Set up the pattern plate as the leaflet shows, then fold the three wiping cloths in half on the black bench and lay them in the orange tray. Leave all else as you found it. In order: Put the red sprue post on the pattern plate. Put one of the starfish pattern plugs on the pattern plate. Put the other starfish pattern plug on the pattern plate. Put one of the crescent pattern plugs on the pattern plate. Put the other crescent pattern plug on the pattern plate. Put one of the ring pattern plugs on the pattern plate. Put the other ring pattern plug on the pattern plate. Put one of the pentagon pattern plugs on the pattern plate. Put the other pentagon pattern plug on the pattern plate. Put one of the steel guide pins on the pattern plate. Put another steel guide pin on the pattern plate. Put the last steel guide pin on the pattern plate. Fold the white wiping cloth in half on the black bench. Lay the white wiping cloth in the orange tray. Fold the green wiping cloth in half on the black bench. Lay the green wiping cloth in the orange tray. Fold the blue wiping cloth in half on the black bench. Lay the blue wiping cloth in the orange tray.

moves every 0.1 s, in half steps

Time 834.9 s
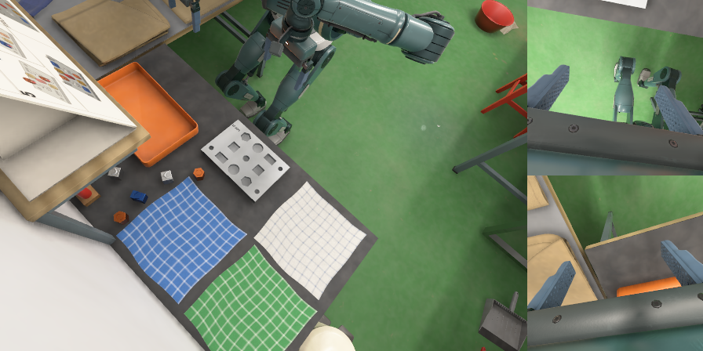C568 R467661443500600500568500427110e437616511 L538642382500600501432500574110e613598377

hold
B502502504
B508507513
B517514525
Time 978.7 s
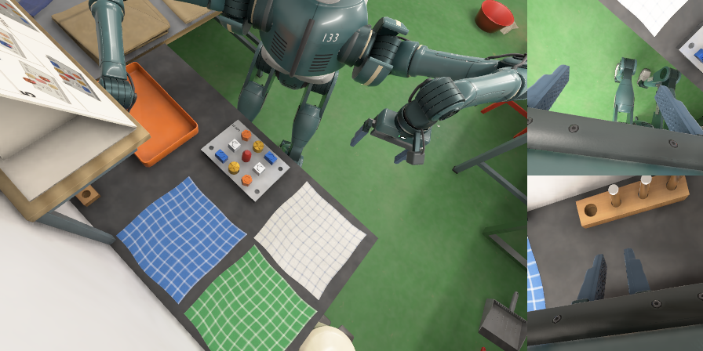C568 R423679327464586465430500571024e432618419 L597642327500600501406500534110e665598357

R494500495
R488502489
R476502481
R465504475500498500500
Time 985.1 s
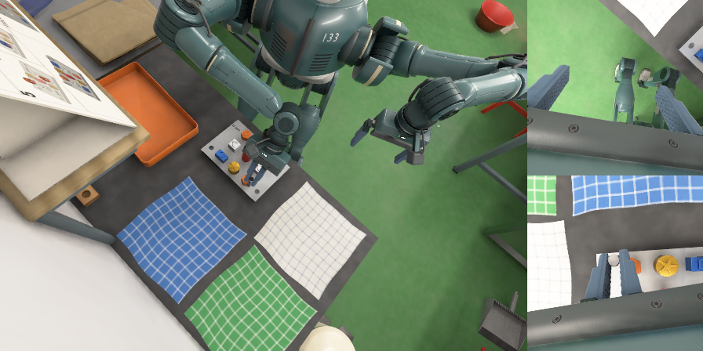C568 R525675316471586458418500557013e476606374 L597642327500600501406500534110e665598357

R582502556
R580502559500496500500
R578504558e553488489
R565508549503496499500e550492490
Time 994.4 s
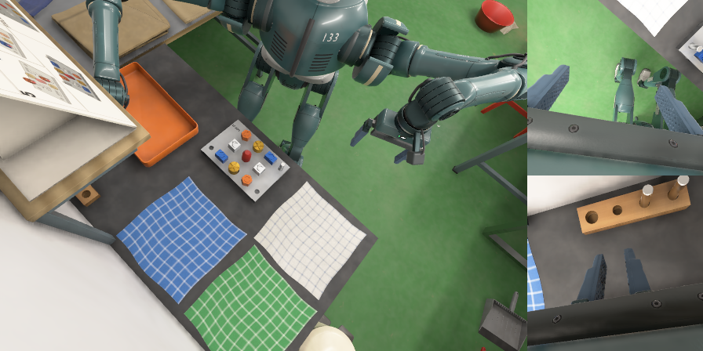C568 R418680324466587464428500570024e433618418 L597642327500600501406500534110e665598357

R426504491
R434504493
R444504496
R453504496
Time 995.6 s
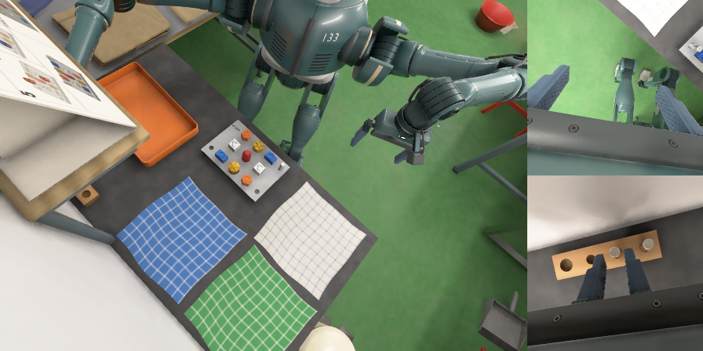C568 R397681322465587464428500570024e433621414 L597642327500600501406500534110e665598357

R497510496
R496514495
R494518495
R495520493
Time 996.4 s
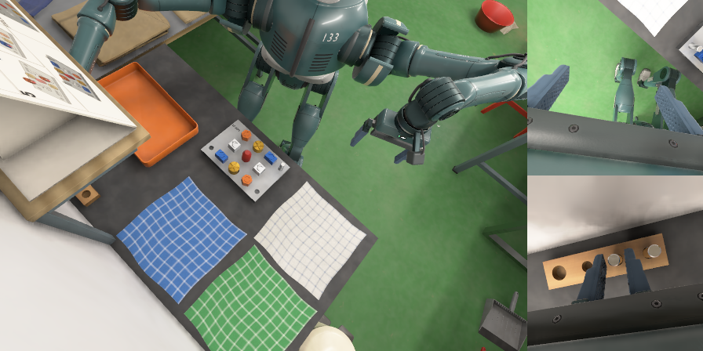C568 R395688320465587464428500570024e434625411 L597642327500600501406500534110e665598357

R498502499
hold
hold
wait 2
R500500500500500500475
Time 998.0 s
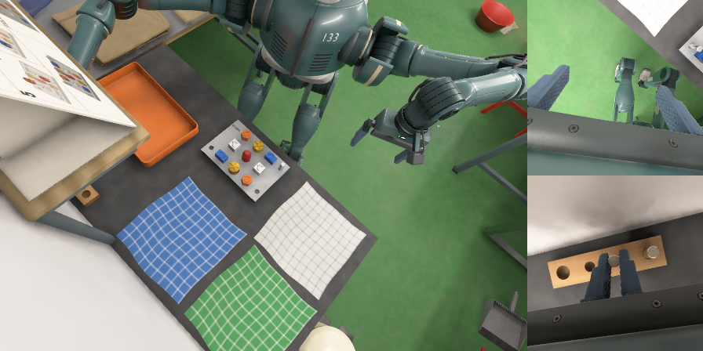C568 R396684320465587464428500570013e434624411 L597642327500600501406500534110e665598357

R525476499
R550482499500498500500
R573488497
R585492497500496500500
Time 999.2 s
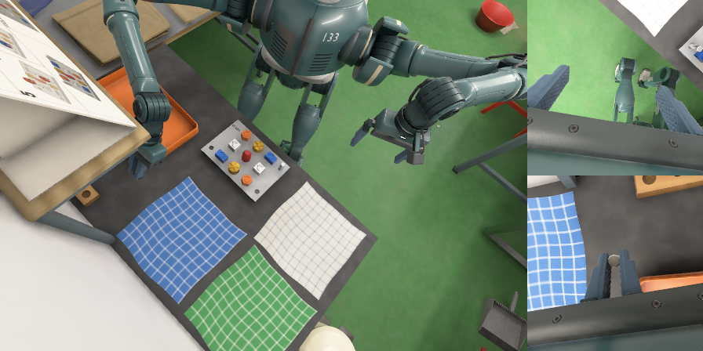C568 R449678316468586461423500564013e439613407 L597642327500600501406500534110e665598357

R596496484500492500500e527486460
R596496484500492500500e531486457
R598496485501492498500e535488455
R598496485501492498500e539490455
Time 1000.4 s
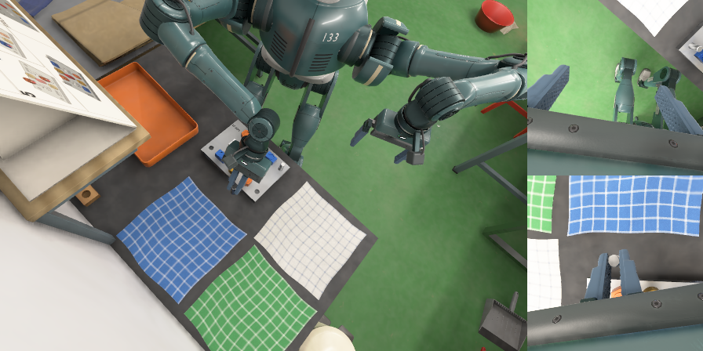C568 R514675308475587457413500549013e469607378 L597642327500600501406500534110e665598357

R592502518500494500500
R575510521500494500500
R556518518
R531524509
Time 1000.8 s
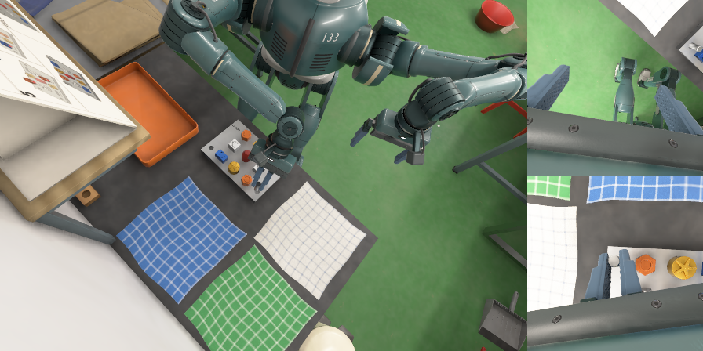C568 R529678312477587456411500546013e479607373 L597642327500600501406500534110e665598357

R510526503
R500522500
R500514500
R500506500500498500500
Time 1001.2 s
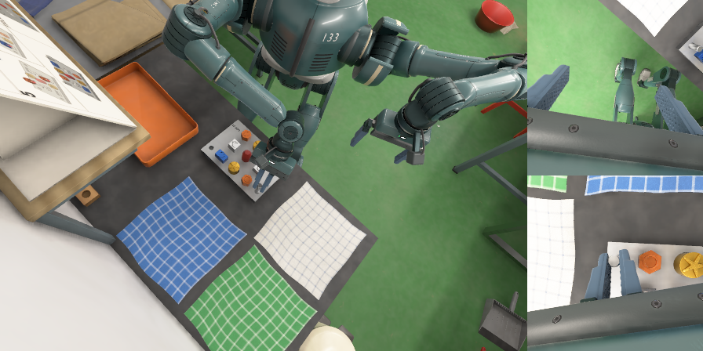C568 R529682312477587456411500546013e480609371 L597642327500600501406500534110e665598357

hold
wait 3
R500500500
R498502499
R498504499
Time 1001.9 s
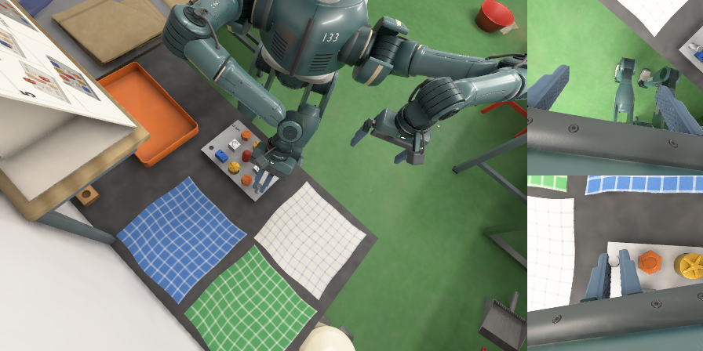C568 R529683312477587456411500546013e480609371 L597642327500600501406500534110e665598357

R498506499
R500506500
R500506500
R500506500
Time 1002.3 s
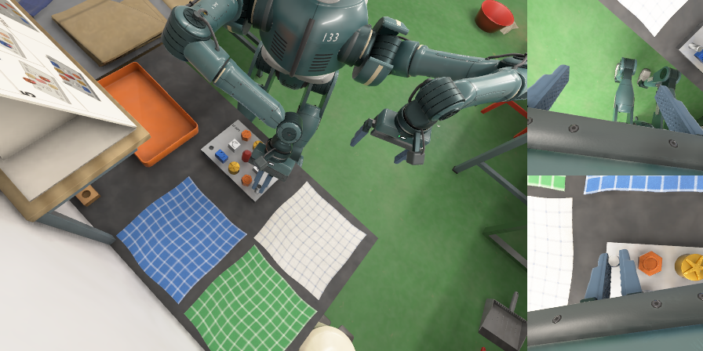C568 R529684312477587456411500546013e480610371 L597642327500600501406500534110e665598357

R502506501
hold
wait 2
R500500500
R500502500
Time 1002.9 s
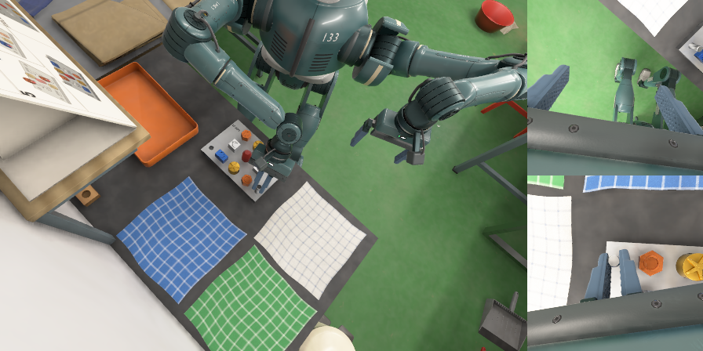C568 R529685312477587456411500546013e480610371 L597642327500600501406500534110e665598357

R500506500
R500508500
R500510500
R500510500
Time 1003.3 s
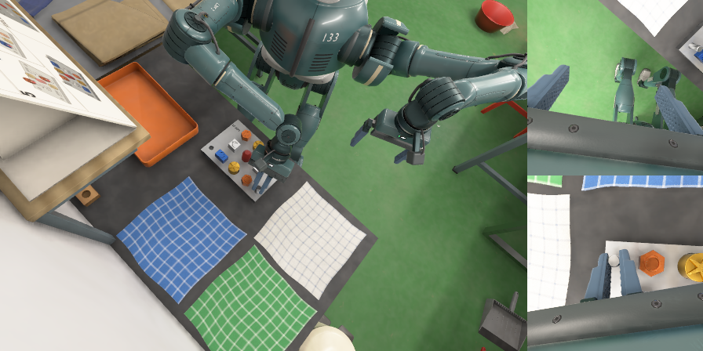C568 R529687312477587456411500546013e480611371 L597642327500600501406500534110e665598357

R500510500
R500512500
R500514500
R500516500
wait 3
R498514499
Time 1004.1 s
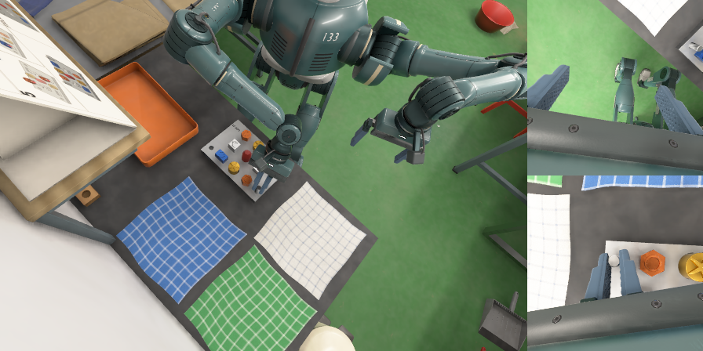C568 R529687312477586455411500546012e480611370 L597642327500600501406500534110e665598357

R498512499
R498508499
R500504500
R500500500
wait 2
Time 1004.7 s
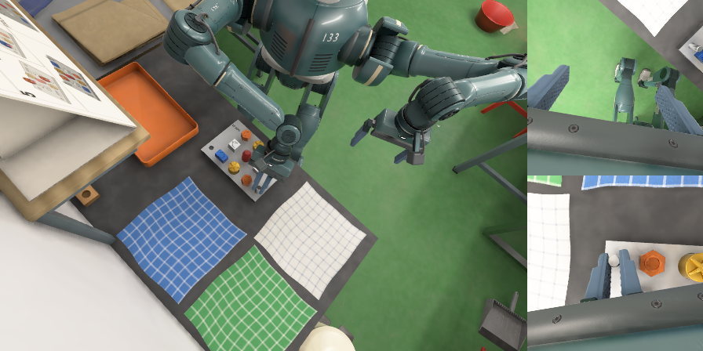C568 R529687312477587456411500546013e480611371 L597642327500600501406500534110e665598357

R500498500500500500512
hold
hold
hold
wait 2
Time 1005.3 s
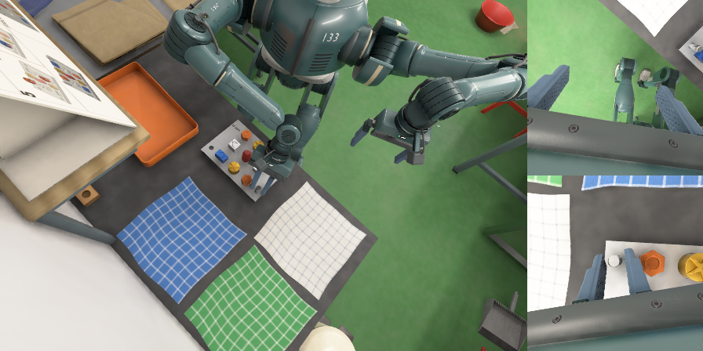C568 R529686312477587456411500546025e480611371 L597642327500600501406500534110e665598357

R500494500
R500488500
R500476500e501480507
R496466503
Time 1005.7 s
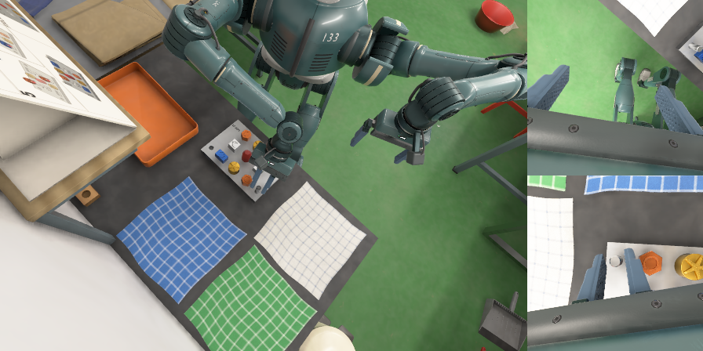C568 R529682312477587456411500546025e480609371 L597642327500600501406500534110e665598357

R478464507500502500500
R454470510500504500500
R428484513500506500500
R409496519500508500500
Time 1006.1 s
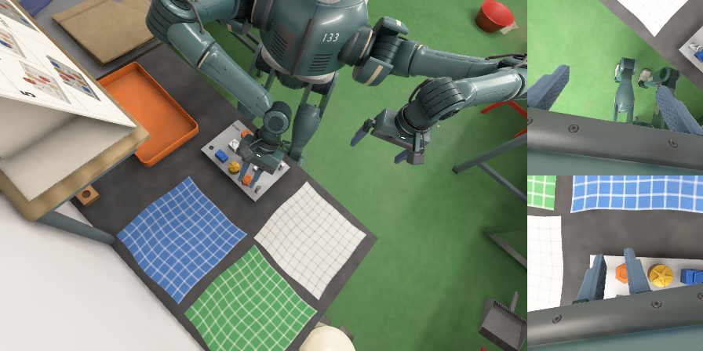C568 R517677315475587456413500549025e472605376 L597642327500600501406500534110e665598357

R402502519500508500500
R401502521500508500500
R400502520500508500500e437498553
R401500521500508500500e442498556
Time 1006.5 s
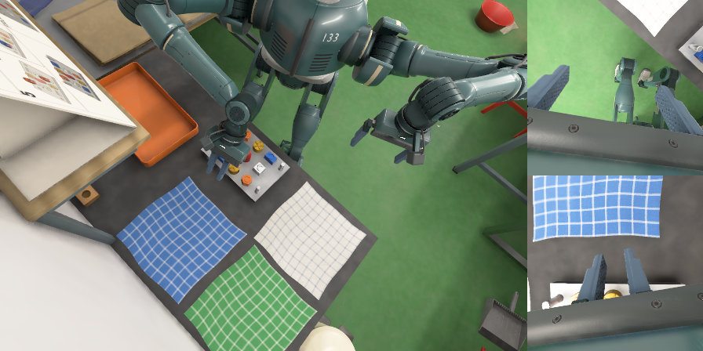C568 R495677320473587458416501554025e457605387 L597642327500600501406500534110e665598357

R401502521500508500500e444504557
R400502520502508501500
R400502520502508501500
R401502521500508500500
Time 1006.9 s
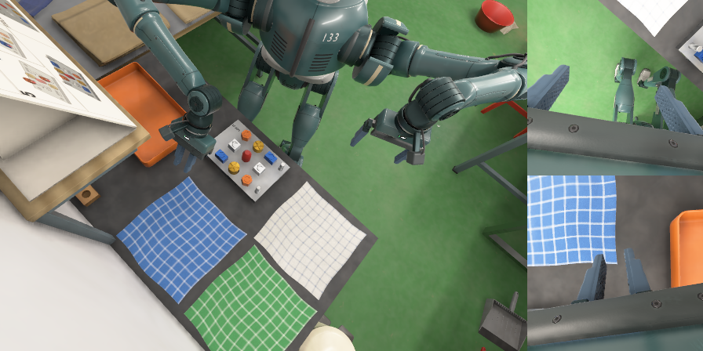C568 R473678324471587460419500559025e445607400 L597642327500600501406500534110e665598357

R401500521499508502500
R401500521499508502500e465512559
R401500521500508500500e471512557
R401502521500508500500e472524555
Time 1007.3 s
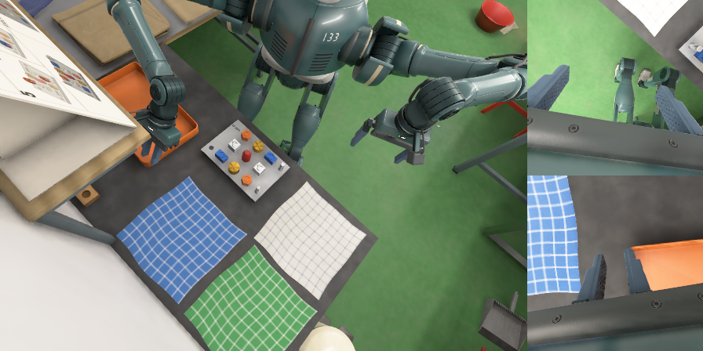C568 R451678329469587461423501564025e436611414 L597642327500600501406500534110e665598357

R402504519502508501500e472538551
R399502518502506501500e478530547
R400502511500506500500
R402504503500506500500
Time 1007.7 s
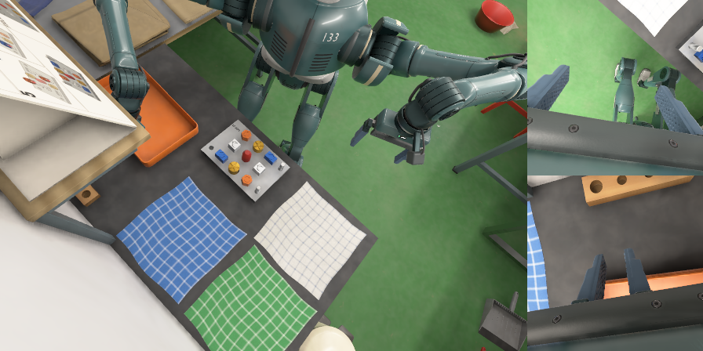C568 R428678332467587463426500567025e431617424 L597642327500600501406500534110e665598357

R402508494499506502500
R402508490499504502500
R407506488
R415504490500502500500
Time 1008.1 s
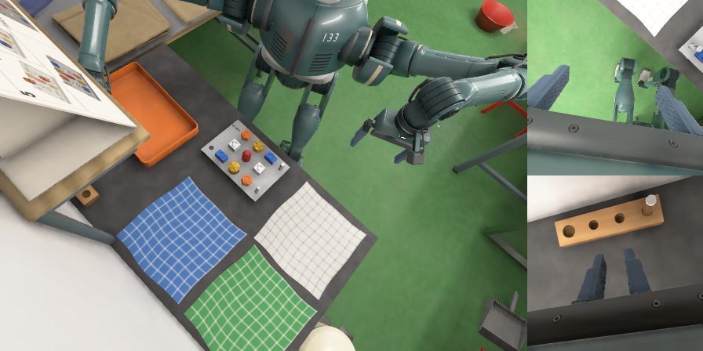C568 R407680330466587464428500569025e431621424 L597642327500600501406500534110e665598357

R424504495e503502486
R436504498499502502500
R445504503
R452504507
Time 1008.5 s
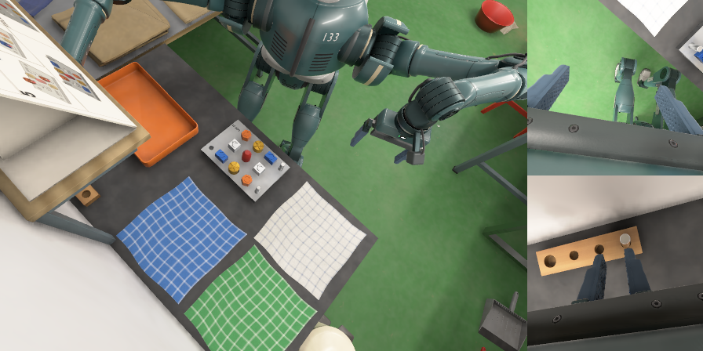C568 R393681329465587464428500570025e431622421 L597642327500600501406500534110e665598357

R464502504
R479502502
R491500500
R497500501
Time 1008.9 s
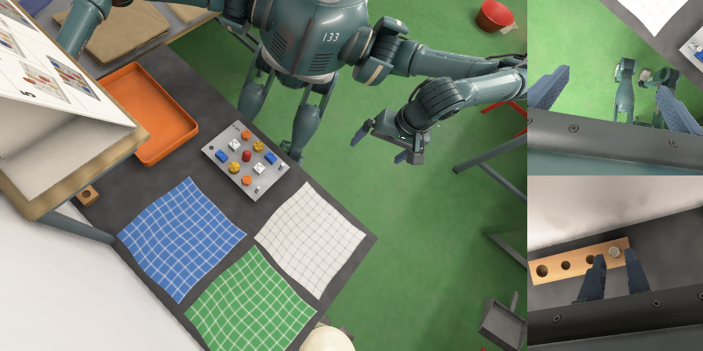C568 R389681330465586464428500570025e431623421 L597642327500600501406500534110e665598357

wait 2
R500502500
R499506497
R497510496
R496514495
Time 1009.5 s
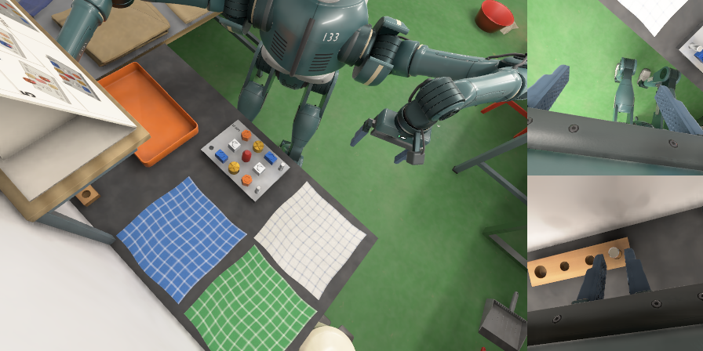C568 R389683330465587464429500570025e431624420 L597642327500600501406500534110e665598357

R494518495
R495518493
R497518494
R496516495
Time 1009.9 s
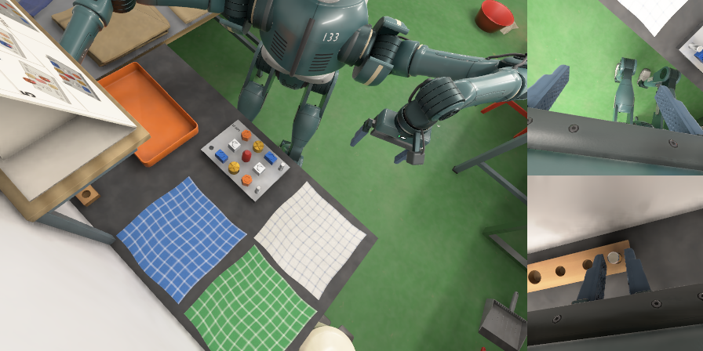C568 R388687328465587464429500570025e432625418 L597642327500600501406500534110e665598357

R497512496
R499506497
R498502499
hold
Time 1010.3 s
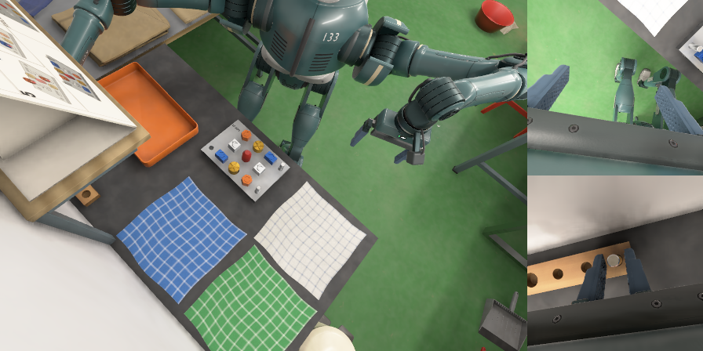C568 R387688328465586464429500570025e432626417 L597642327500600501406500534110e665598357

hold
hold
R502500501500500500475
hold
R500500500
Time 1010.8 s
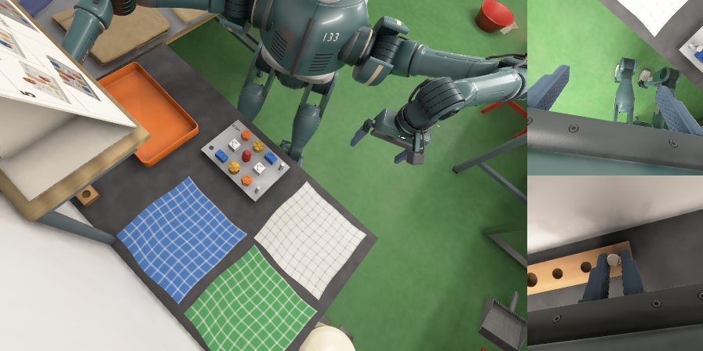C568 R387688328465586464429500570014e432626417 L597642327500600501406500534110e665598357

hold
hold
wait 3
R500496500
R500492500
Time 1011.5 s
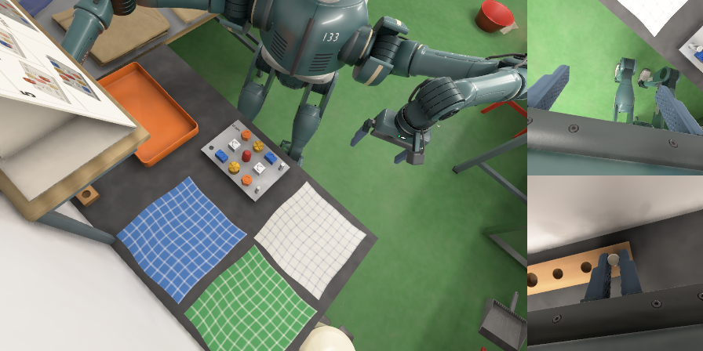C568 R387688328465587464429500570013e432626417 L597642327500600501406500534110e665598357

R500484500
R502476501
R511472501
R525474504
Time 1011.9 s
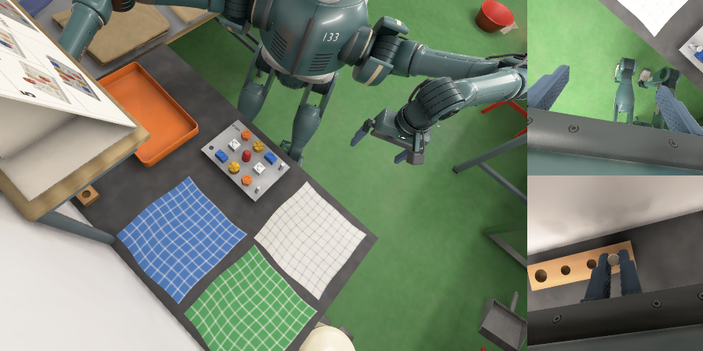C568 R389683328465586464429500570013e432624418 L597642327500600501406500534110e665598357

R550480508500498500500
R574486513500496500500
R585488514500496500500e496482534
R587488514501496498500e499482524
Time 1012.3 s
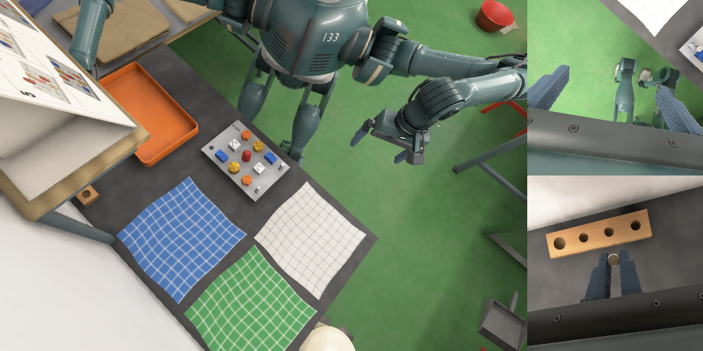C568 R405679331466586463427500568013e430621425 L597642327500600501406500533110e665598357

R590490513501496498500
R592492514500494500500
R592492514500492500500
R594494515501492498500
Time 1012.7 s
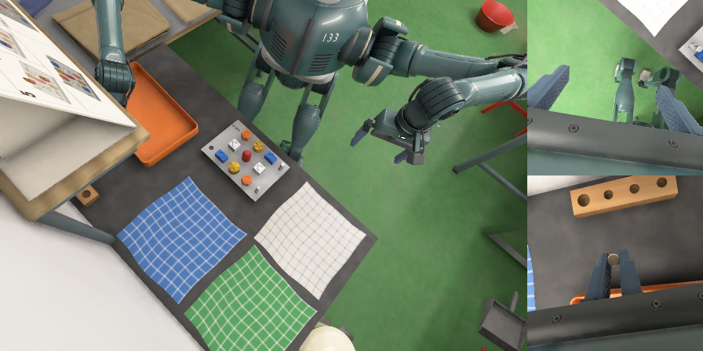C568 R426678334468586461424500564013e430619429 L597642327500600501406500534110e665598357

R597496516501492498500
R599496517500492500500e505486491
R600496516500490500500e507480486
R600498516501490498500
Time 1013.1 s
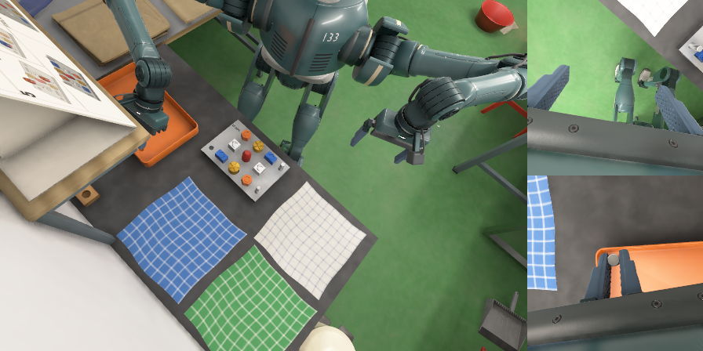C568 R448677338470586459419500559013e431616427 L597642327500600501406500534110e665598357

R599500517501490498500
R600500516500490500500
R600498516500490500500
R600498516500490500500e522472453
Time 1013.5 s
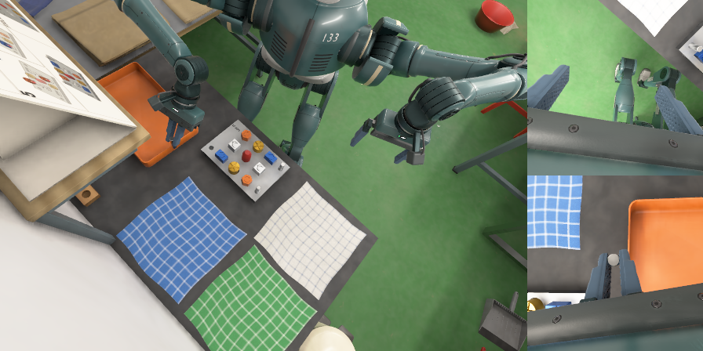C568 R470676342473586457415500553013e433614420 L597642327500600501406500534110e665598357

R600498516501490498500
R597498516501490498500
R585506514500492500500
R569512511500494500500
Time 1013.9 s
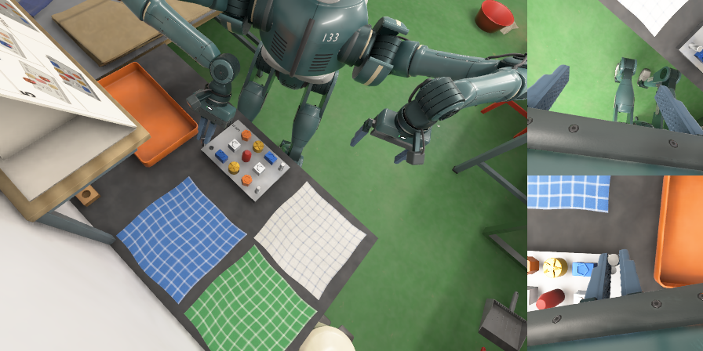C568 R490677345476586455412500547013e440608408 L597642327500600501406500534110e665598357

R539520507e520496465
R514526503
R502522501500498500500
R500514500
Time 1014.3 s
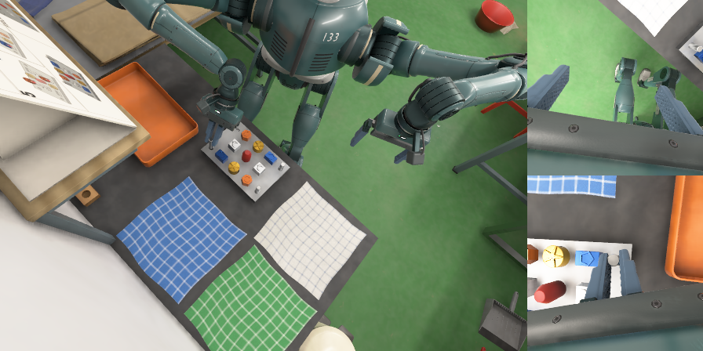C568 R493682346477586455411500546013e443609402 L597642327500600501406500534110e665598357

R500506500
hold
hold
R498500499
hold
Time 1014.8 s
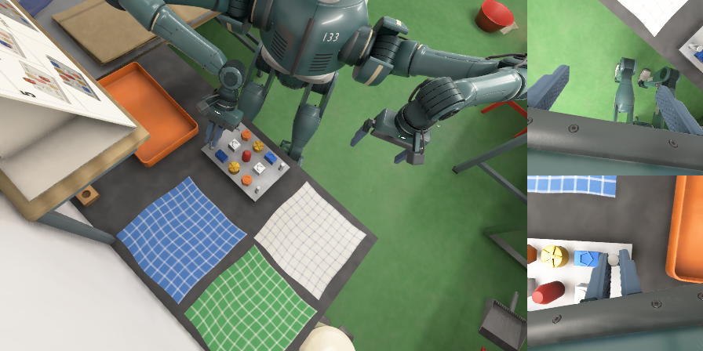C568 R493682346477586455411500546013e442609402 L597642327500600501406500534110e665598357

R499504502
hold
R499506502
R499508502
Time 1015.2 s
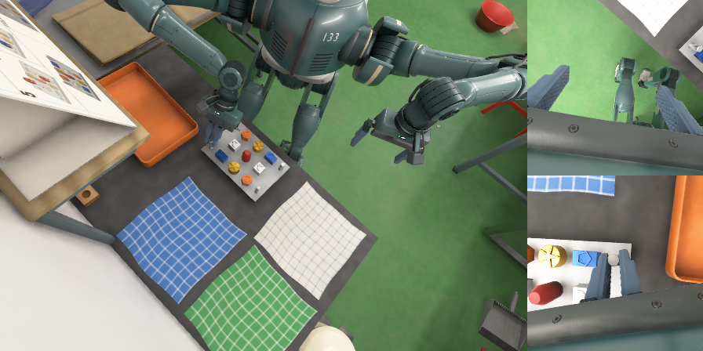C568 R493684346477586455411500546013e442610402 L597642327500600501406500534110e665598357

R499508502
R500506500
R500504500
R500504500
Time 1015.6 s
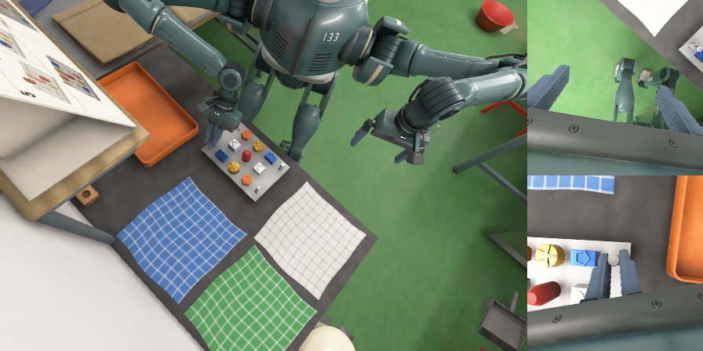C568 R493685347477586455411500546013e442611402 L597642327500600501406500534110e665598357

hold
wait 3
R500500500
R500502500
R500506500
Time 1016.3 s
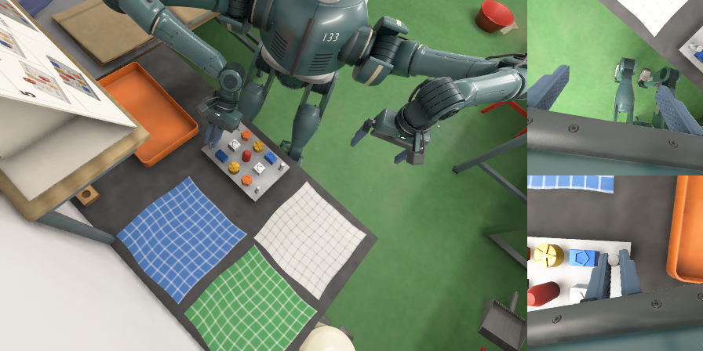C568 R493685347477586455411500546013e442611402 L597642327500600501406500534110e665598357

R500508500
R500508500
R500510500
R500510500
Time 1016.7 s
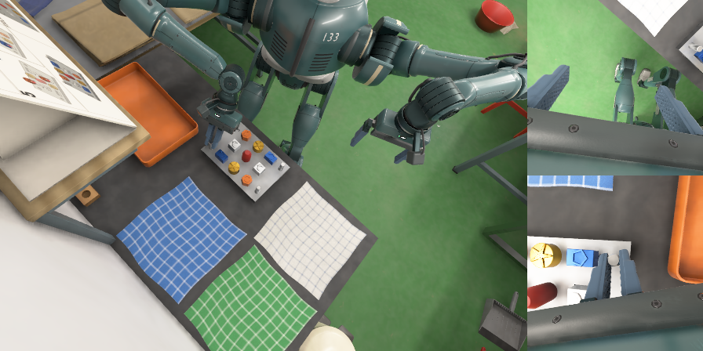C568 R493687347477586455411500546013e442612401 L597642327500600501406500534110e665598357

R500510500
R500512500
R500514500
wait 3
R500510500
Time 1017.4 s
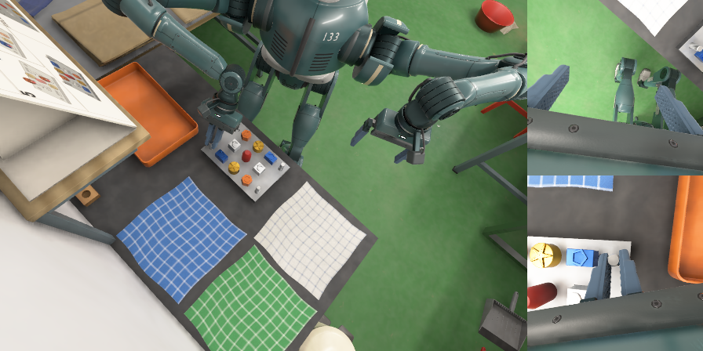C568 R493687347476586455411500546012e442612401 L597642327500600501406500534110e665598357

R500506500
R500502500
R500500500
R500498500
